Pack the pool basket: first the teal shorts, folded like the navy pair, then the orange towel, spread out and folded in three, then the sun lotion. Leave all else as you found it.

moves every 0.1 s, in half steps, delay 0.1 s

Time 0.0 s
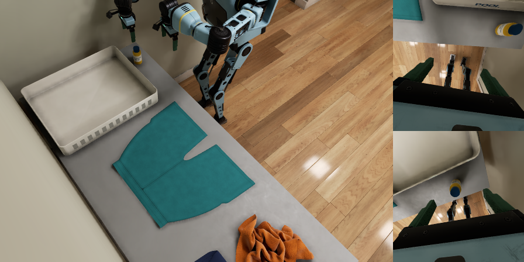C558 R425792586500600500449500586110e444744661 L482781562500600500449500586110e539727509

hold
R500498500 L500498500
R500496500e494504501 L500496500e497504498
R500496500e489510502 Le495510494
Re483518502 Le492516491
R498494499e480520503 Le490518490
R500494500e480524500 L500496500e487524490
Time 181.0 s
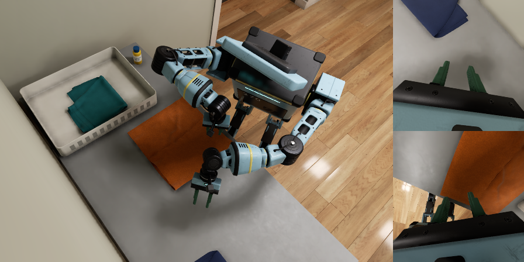C558 R538792431501600509401500513043e481731479 L523804351486583446403500526042e607759393

B500499484
B500499472
R499500502 B500499460
B500499450
B500498442
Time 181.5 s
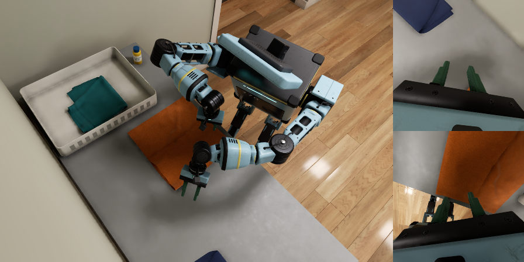C558 R531792439502600508403500522043e480731490 L508804361480583448407500536042e598759394

B500498435
B500497429
B500497425
B500498424
B500498423
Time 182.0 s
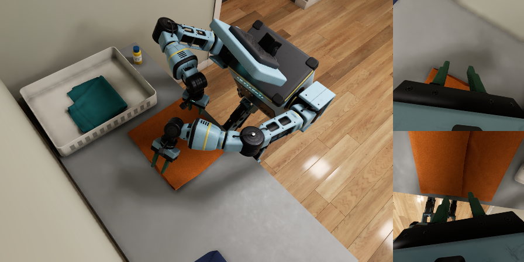C558 R516792463504600507412500547043e479731524 L473804394467583455419500559042e570759401

B500498425
B499497428
B499497434
B500498441
B500499449
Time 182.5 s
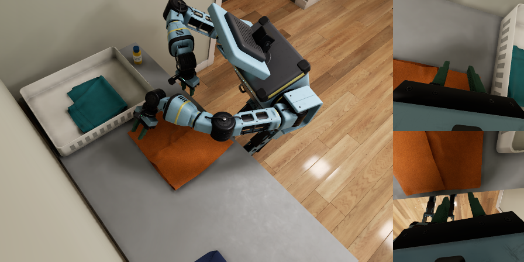C558 R508792492506600506428500569043e489731561 L448804437457583465438500578042e543759418

B500499459
B500499470
B500499481
hold
hold
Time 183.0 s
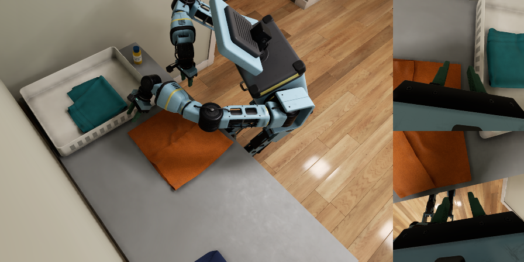C558 R507792505507600505437500577043e498731578 L441804457453583471448500585042e531759429

hold
hold
hold
R499516504 L500512500
R497534508500500500497 L500524500500500500497
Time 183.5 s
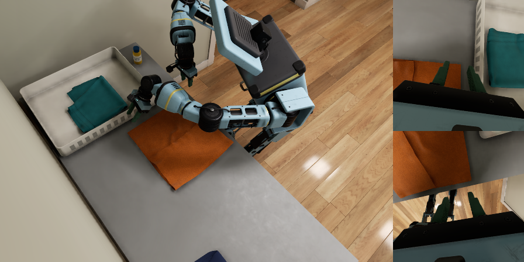C558 R507793504507600505436500577043e498731578 L441804457452583471448500585042e531759429

R496548512 L497534500
R496554512 L496536502
R496560515 L498542503
R496564515e494526511 L497544500
R495566516500498500500 L497548500500498500500
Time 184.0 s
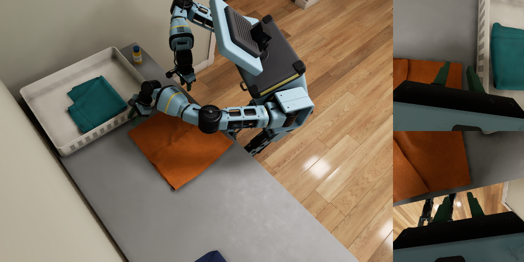C558 R506807508507600505437500577040e496738580 L440814457453583471448500585039e530764430

R495568516500498500496 L499548502500498500497
R495568516 L498546503
R495566516 L497546500
R495560514 L496544502
R496556512e498524503 L497540500
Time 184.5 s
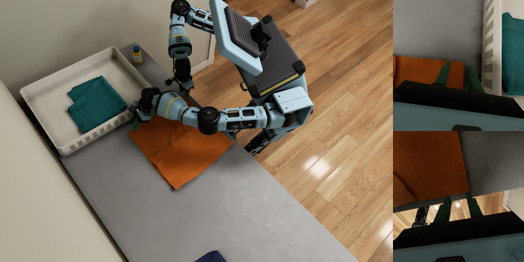C558 R504825512507600506436500577036e495748583 L439827457453583471447500585036e530771432

R496548512e498518499 L499534502
R497538510 L500528500499500502497
R500522507 L500516500
R499508502
hold
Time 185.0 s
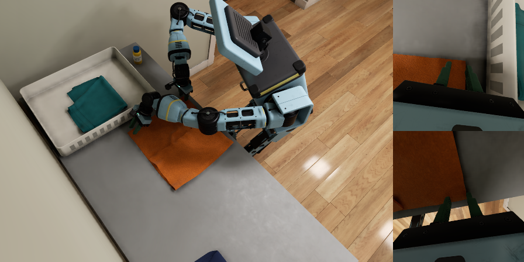C558 R504835515507600505436500577036e494753584 L439834458452583470447500585033e531775435

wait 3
R501504498 L500506500
R501512498 L500512500
R500518497 L499516502
R498518499 L499518502
R500518497 L500520500
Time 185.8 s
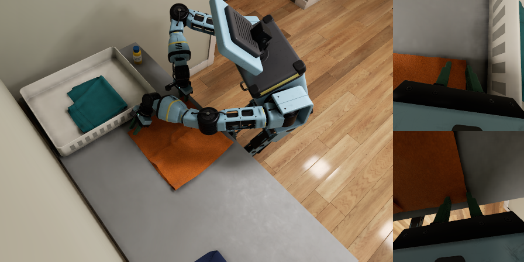C558 R504837514507600505436500577036e494755583 L439835458452583470447500585033e531776436

R500520497 L501520498
R500518497 L501518498
R501514498 L500514500
R501508498500500500497 L500508500
R500508500500498500490 L500508500501500498494
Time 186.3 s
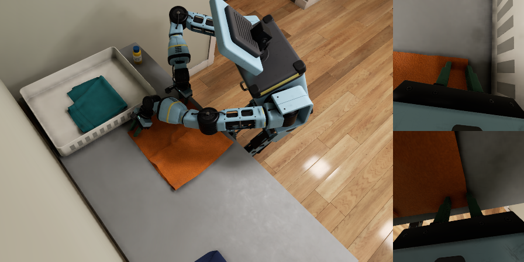C558 R504842514507600505436500577036e493757582 L439840458452582470447500585033e531778437

R500508500 L501508498
R500508500500500500495 L502508497500500497490
R501508498 L502508494
R501508498501500498493 L502508494500498500495
R501508498 L503508492
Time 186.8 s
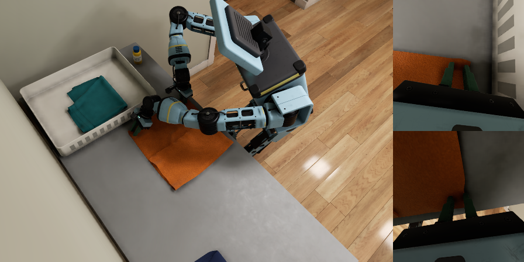C558 R504842513506600505436500576023e493757581 L439840458452583470447500585022e531779437

R501508498500500500494 L503508492501500498493
L504508491
R503508500501500498497 L503508492500500497496
L502508491
R503508500500500497495 L502508491498500499495
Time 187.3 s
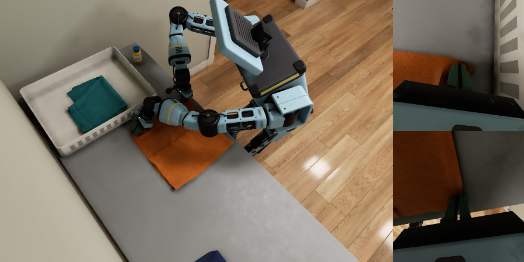C558 R504842513506600506435500576006e493757581 L440840456452583470447500585005e532778434

R504508498
R503508500500500500500 L503508492
R503508500
hold
hold
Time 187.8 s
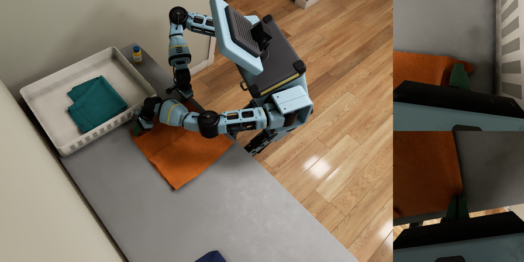C558 R504842513506600505435500576003e493757580 L441840455452582470447500585000e532778433

L501494496
L501480496501498498522
L498472499
L499472504500500500540
L501480506
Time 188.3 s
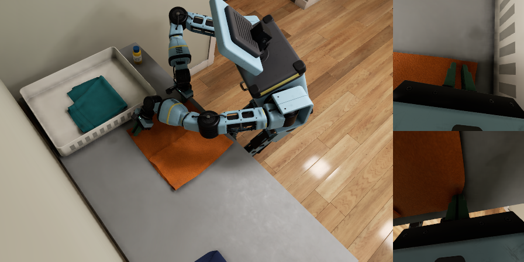C558 R504842512506600505435500576003e493757580 L441837455453583470446500584021e531776431

L500488503
hold
hold
hold
L499508502
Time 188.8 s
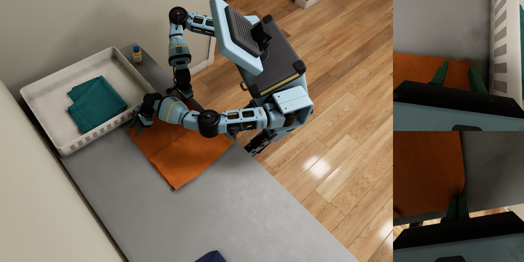C558 R504842512506600505435500576003e493757580 L441833456452583470447500585046e531774431

L498514506
L497518508
L494520508
L494520508
L496520509
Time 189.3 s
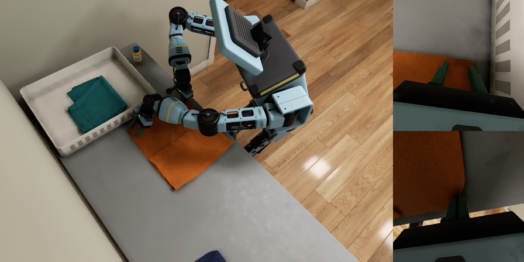C558 R504842513506600505435500576003e493757580 L440838457453583470447500585046e531776434

L497518508
L496516505
hold
L499508502501500498492
L500508500
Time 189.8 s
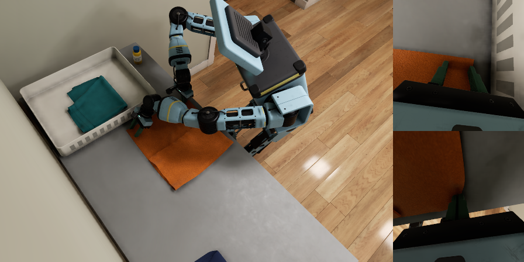C558 R504842512506600505435500576003e493757580 L439840459452583470446500584046e531778438

L501508498501500498492
L502508497
L504508495500500500494
L503508492
L502508494500500497493
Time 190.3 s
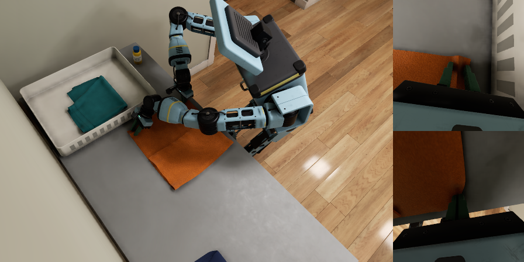C558 R504842512506600505435500576003e493757580 L440840458452582470447500585026e531778437

L503508492
L502508494501500498493
L503508492
L503508492500500500496
L503508492
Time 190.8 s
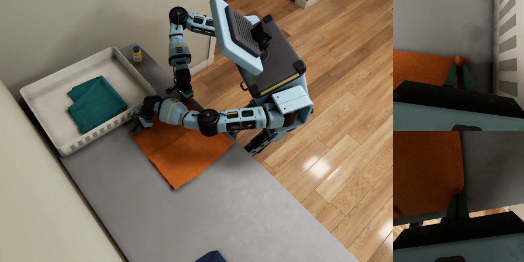C558 R504842512506600505435500576003e493757580 L440840457452583470447500585008e531778435

L502508494
L503508492500500497495
L503508492
hold
hold
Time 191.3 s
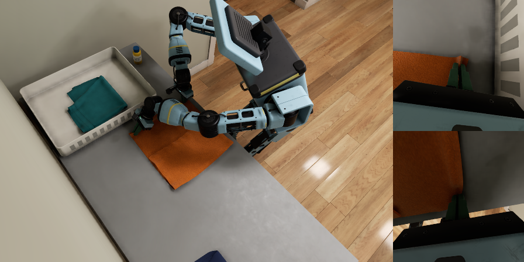C558 R504842512506600505435500576003e493757580 L441840457452583471447500585004e532778433

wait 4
Re500518503
Re502538511
Re504550515
Re505554516
Re508556513
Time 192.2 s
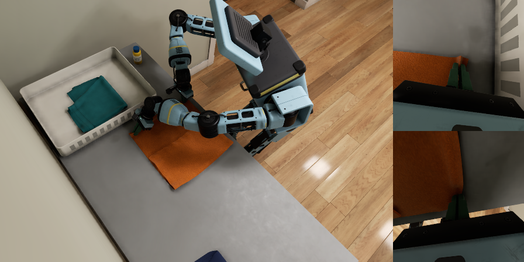C558 R504842512506600505435500576003e493763583 L441840457452583471447500585004e532778433

Re509554512
R502506501e508546509 L501504496
R504494498501500498500e503524502 L503492492503498500500
R506480495 L507478490506498502500
R509468492 L508466489509498502500
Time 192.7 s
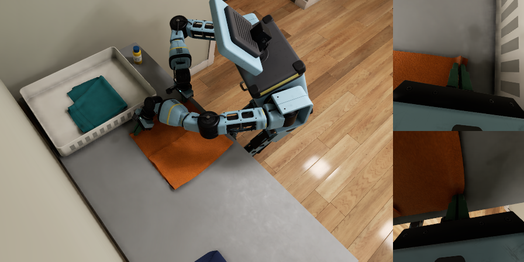C558 R505841512506600506436500576003e495774585 L442839456452583471447498585004e532778431

R508462489 L508462489509498502500
R511462488503500500500 L511462488509500502500
R514460485 L512462487509500502500
R514458481 L513460482510498503500
R517458480501500498500 L518462479513498502500
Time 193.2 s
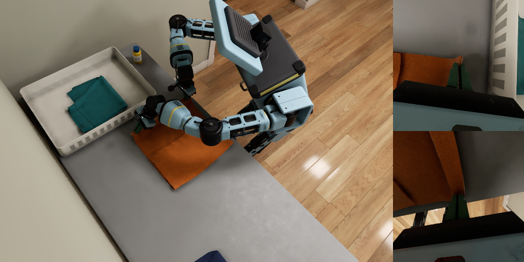C558 R508830509506600507435499576003e493770582 L445828452451584478446491584004e533772420

R520458477 L522460474513498502500
R523458473503500500500 L523458470513498502500
R527460468 L527462468513500502500
R529462465503500500500e492474451 L529464465515500504500e531498436
R532466461e494474448 L529470462515498504500
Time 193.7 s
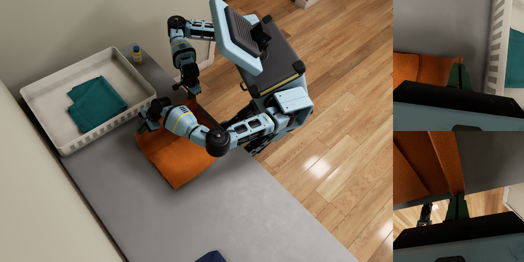C558 R513820502506599509435498576003e491765572 L450818446449585486445480581004e538768404

R533470460501500498500 L531474459515498504500
R535472457501500498500 L535476457516500505500
R538476453503500500500 L538478453518500503500
R540480450503500500500 L539482452518500503500
R541486449503500500500 L540488450518500503500
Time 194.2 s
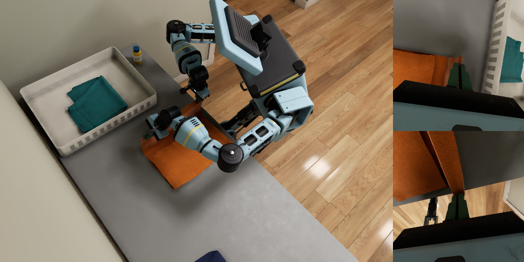C558 R523811491506599511435496576003e491759557 L460811434446584498446467577004e550768386

R541496449503500500500 L540498450518500503500
R541504449 L539502452516502505500
R542510451503500500500 L539510452516502505500
R542514451e518500436 L539514452516502505500
R539518452501500498500 L538518453518500503500
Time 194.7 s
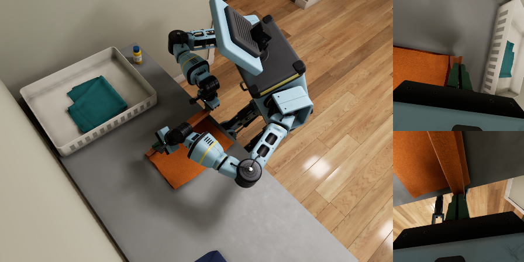C558 R535811476506599514435493576003e494758537 L472811419443581513448452571004e567771372

R537522455501500498500 L534518455518500503500
R533528460503502500500 L531522459516502505500
R531530463 L532528461515502504500
R528534466502500501500 L529532465515502504500
R526540469 L525536467515502504500
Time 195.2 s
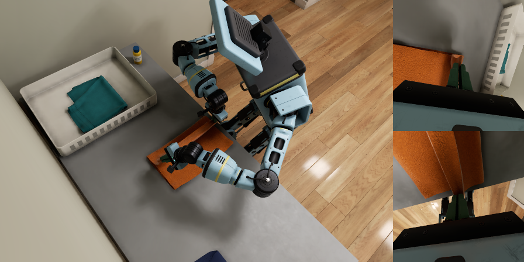C558 R545818464507598516436492576003e500761522 L481817408440576525451440563004e584775364

R522540471501500498500 L523538470514502505500
R519540474 L519536474514502505500
R518538479502500501500 L518536479512502504500
R516538482502500501500 L514536481510502503500
R514536485 L512534484510502503500
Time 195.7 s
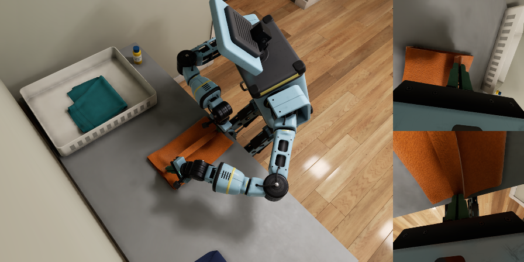C558 R550829457506598518436490576003e505767513 L487827401438570536454431556004e595779361

R510536487 L511534486510502503500
R508534489501500498500 L510532487509502502500
R506528492503500500500 L509528492508502503500
R504516495 L504516495
hold
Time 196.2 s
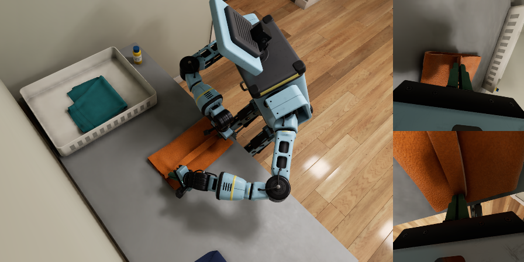C558 R553837454507598519436490576003e509773509 L490835397437566542457426551004e599783361

hold
hold
hold
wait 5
R502500497497500498512 L502504497495500494510
R506498492494500495522 L505506494488500489520e488486499
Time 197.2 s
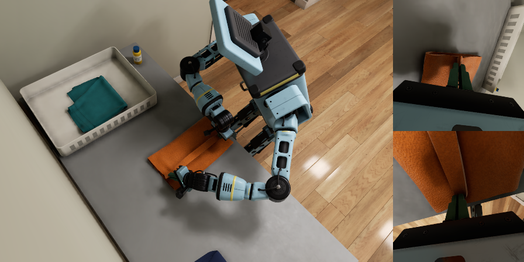C558 R553837454507598519436490576003e509773509 L490835397437565542457426551004e599783361

R511498488492500494500 L508506493482500484500e484478498
R512498487492500494511 L511506488477500480506
R514498485490500493500 L515506484476500479500
R514496481487500490500 L520506477476500479500
R517496478487500488500 L521504473476500479500
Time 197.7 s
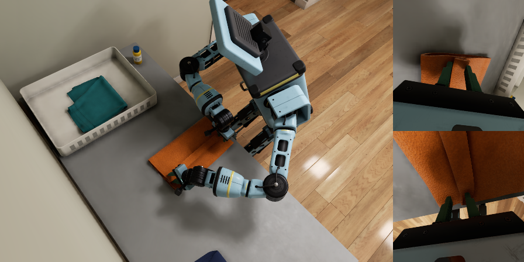C558 R556837451512599512436499577030e509775510 L492837395448580529447443563030e595779361

R518498479487500488504 L522502471476500479504
R520498477484500488500 L525500471476500479500
R521496476484500488500 L525498471476500479500
R518496476487500488500 L523496473477500480500
R516496479487500488500 L522494474478500483500
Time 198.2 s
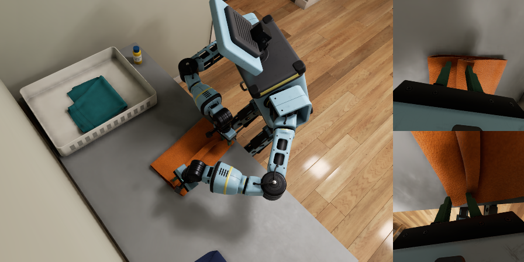C558 R561836445523597499436516575034e508779512 L498837387466593509439470573034e592775361

R513494482487500490500 L520490477481500486500
R512488487489500492500 L515484484485500486500
R510474490492500494500 L511468488488500489500
R506464492495500496500 L508458493492500494500
R504474495 L502470497497500498500
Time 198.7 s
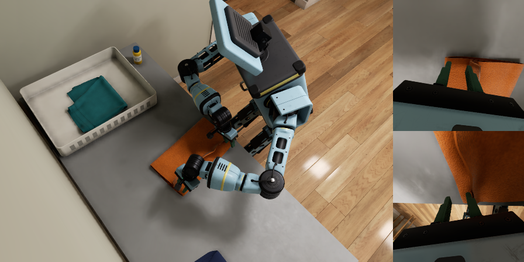C558 R564833440532594489438530573034e508782513 L503833381478597493436491576034e589772362

R503490500 L501490498
hold
hold
hold
R488492513499494502503 L504492505503494500503
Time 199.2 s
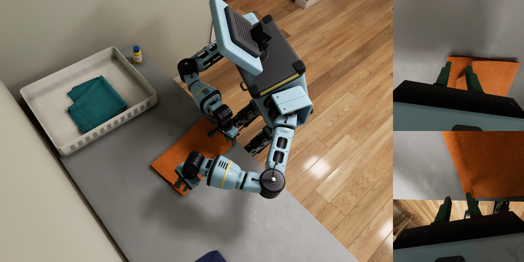C558 R565829440533594488439531573034e508780513 L504829381480598492436493576034e589771361

R475482526499488504504 L508484513506488499505
R468476536500486507500 L510478520508484499500
R468474539498484509503 L512478524510482497500
R467472540498480509500 L512476524510482497500
R464472541498480509503 L512474527511480498506
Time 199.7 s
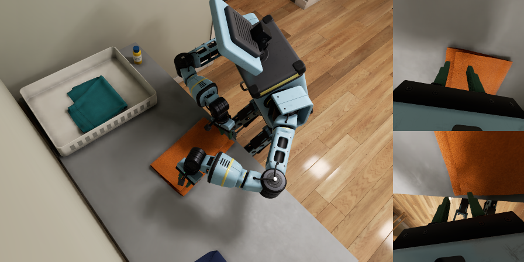C558 R558824448528595490429528564041e503777519 L506824385482598496426489567039e589770361

R462472544498480509500 L514474528511478498500e508484496
R461472545499478512504 L516474532511478498503e508484496
R461474545499476512500 L518474536513476500500e507492498
R460474543499476512504 L519476537514474498504
R460478543499474512500 L520482540514474498500
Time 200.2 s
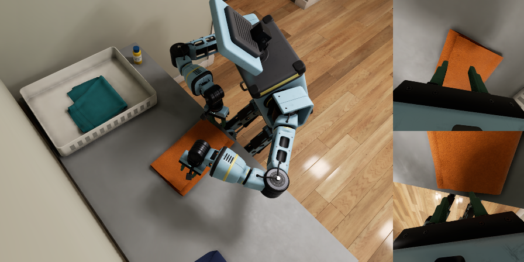C558 R548817459521597493416522549048e497770529 L510817393482598502415484550048e591767361

R461482541500474513503 L519484544514474498504
R464488538500474513500e489476532 L521488546515474496500
R466492535499472512504e489478534 L522494547515472496503
R467498533498470509500 L523498550512472497500
R470500530500470507503 L523498553512472494503
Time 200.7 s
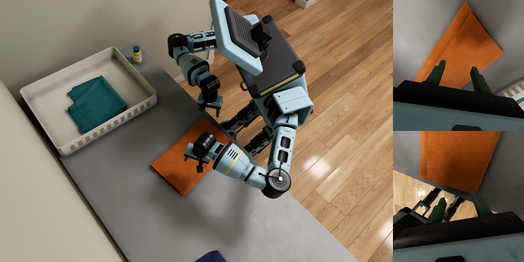C558 R538812470512599496404512526059e493765539 L516814405483598511405481524059e592766360

R469502527501470506500 L523500553512470494500
R468500526501470506503 L523502553512470494503
R469502524501470506500 L525502554510472493500
R472502521499470504500 L525502557510472493503
R472504517499472504500 L525502557510474493500
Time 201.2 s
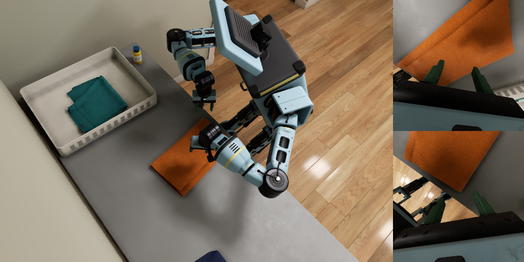C558 R528812478507600499400506494065e491764547 L523814421485597517401486493068e590767361

R474504515499472504505 L523502555509474494500
R473504512502474504500 L523504555509474494500e480500507
R476506509502476504500 L522504554511476496505e482500507
R478506509499476504500 L521504551509478494500
R481506506499478504504 L520504550508478496500
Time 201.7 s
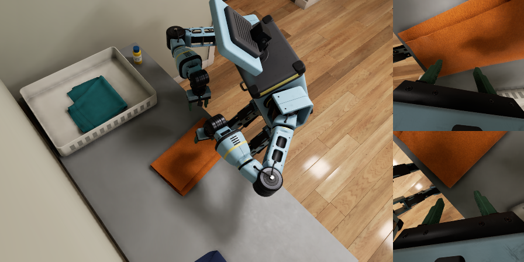C558 R521814481503600500405503469070e491765552 L529814436485596522405493468073e585768362

R485508504500480503500 L519506547508480496500
R484506501500480503500 L517506543508482496503
R487506500500482503500 L517504540506484495500
R489506502500486503500 L513504535505486496500
R493504500499492502500 L509504522504492498500
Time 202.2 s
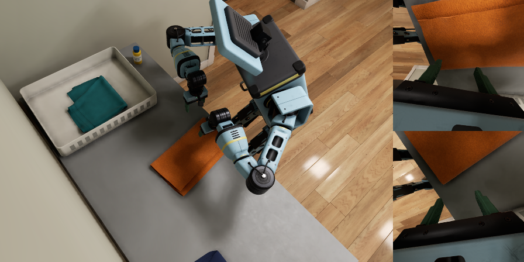C558 R517816482501600500412501452074e491765554 L534816448485595526412499452076e579771365

R498502499499498502503
hold
R500500500
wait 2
B499499505
B498494518
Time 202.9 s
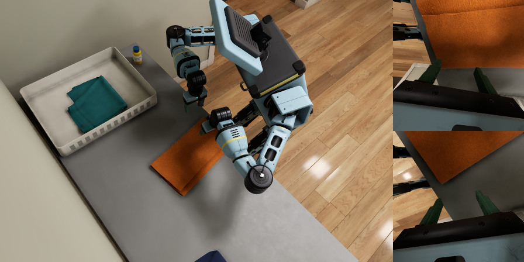C558 R517816482500600500413500450077e491765554 L535816450485595527413500450076e577771366

B496488535
B494483550
B493480560
B492480563
B493481559
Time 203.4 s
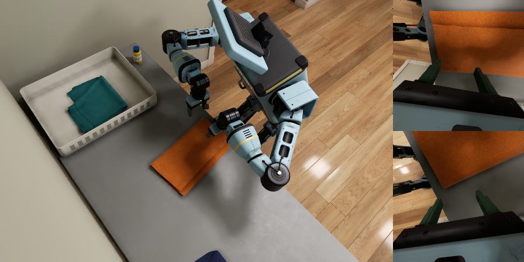C558 R520816477500600500420500440077e485765544 L542816447482595525420500440076e598772370

B494484549
B496489534
B498495516
hold
hold
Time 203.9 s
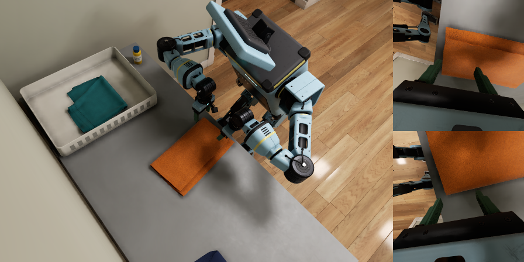C558 R527816471500600500432500427077e481765532 L554816446477595521432500427076e620771378

hold
hold
R499512502 L499512502
R500526500 L499524502
R500534500 L496532502
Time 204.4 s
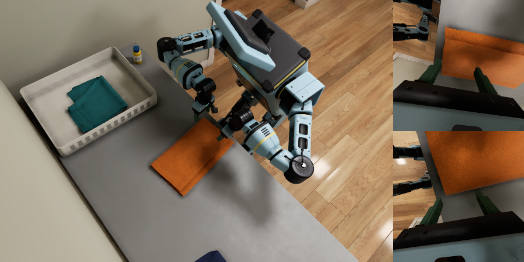C558 R527817470500600500432499427077e481766532 L554817445477595521432500427076e619772378

R499538502 L496536502
R499542502 L498542503
R499548502 L496544505
R499548502 L495546504
R499546502 L496544502
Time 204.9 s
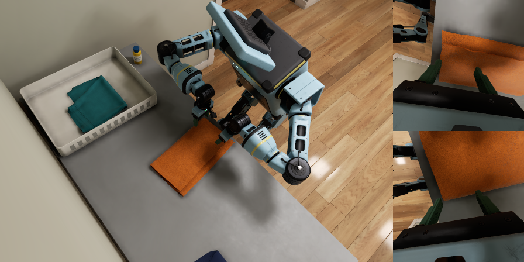C558 R527828471500600500432500427077e481772533 L553828446478595521432500427076e619778379

R499544502 L498542503
R499542502 L496538502
R500534500 L496534502e498512503
R500528500 L498528503
R500516500500500500497 L499516502
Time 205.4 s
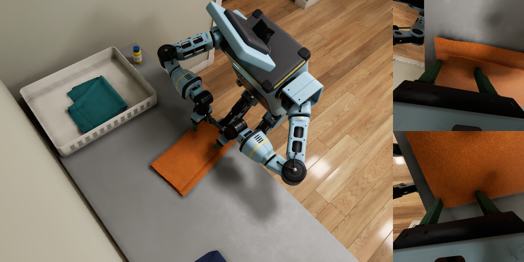C558 R526839471500600500432500427077e482779534 L552839447478595521432500427076e618784380

R500510500500500500490 L500510500500500500490
R497510498501500498490 L498510499500500500490
R495510496501500498492 L497508498498500499490
R494510495 L495508494500500497494
R495510496500500500492 L495510494501500498490
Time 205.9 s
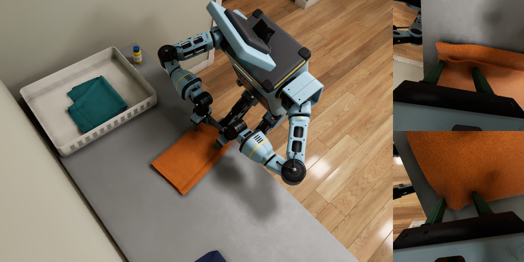C558 R526840471500600500432500427061e482780534 L551839447477595521432500427065e618784380

R494510495 L494508491500500500492
R494510495502500501493 L496508492500500500490
R492508494 L495510494
R494510495500500500492 L495508494498498499490
R492510494 L493508492498498499490
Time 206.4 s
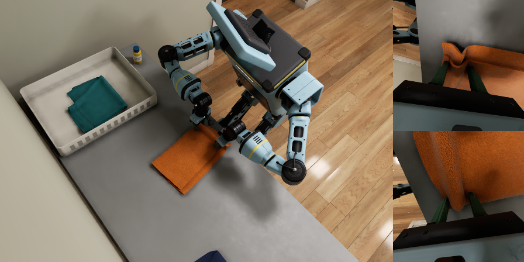C558 R525840469500600500432500427045e482779533 L550839446477595522432500427046e618784380

R494508495500500500490 L495510494500500500493
R492510494e501496496 L496508492
R494510495500500500493 L496508492500500497491
R492508494 L494510491
R492510494503500500490 L495508494498500499492
